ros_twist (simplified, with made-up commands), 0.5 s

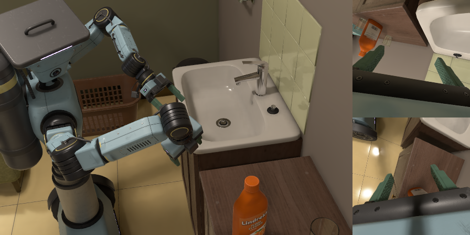R 370 -529 287, 23 37 -90, 88 32 35, 80. L 433 -190 200, 49 -65 -58, 71 68 -16, 110. Camera 105 -1406 1141, 21 76 -62, 95 -31 -6

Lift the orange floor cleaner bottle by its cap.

right_twist: {linear: {x: 0.024, y: -0.052, z: 0.013}, angular: {x: 0.28, y: 0.02, z: -0.66}}
right_gripper: {position: 0.080}
left_twist: {linear: {x: -0.025, y: -0.109, z: -0.018}, angular: {x: -0.29, y: -0.47, z: -0.38}}
left_gripper: {position: 0.110}
